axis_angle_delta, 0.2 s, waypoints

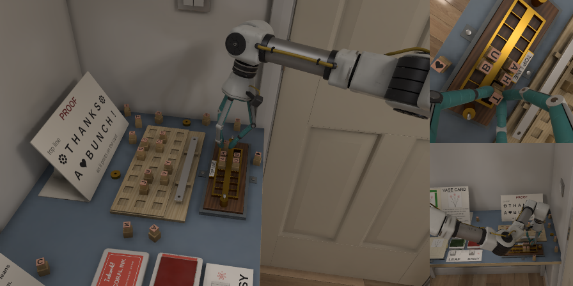R 558 -534 66, 9 22 -97, 89 42 17, 9, tips 0 -19 199, 6 4 199, -6 4 199. Base. Camera 234 145 691, 35 -68 -64, -87 -49 5

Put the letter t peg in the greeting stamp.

position: 0.0 0.4 -0.3; rotation: -0.77 -0.53 0.35 1.4; gripper: 0.0; thumb: 0.0 1.2 -0.3; index: -0.6 -1.0 -0.4; middle: 0.5 -0.8 -0.3
base: 0.0 0.0 0.0
